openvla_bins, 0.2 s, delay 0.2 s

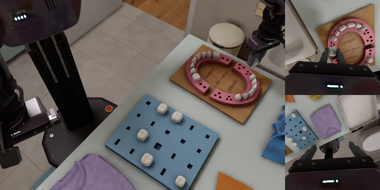R -220 107 536, 2 57 82, -87 41 -27, 110. L 410 -125 964, 1 57 82, -91 35 -23, 26. Base. Camera 831, -1 -57 -82

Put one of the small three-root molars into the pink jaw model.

128 128 128 128 128 128 255 128 133 136 128 128 128 0 128 128 128
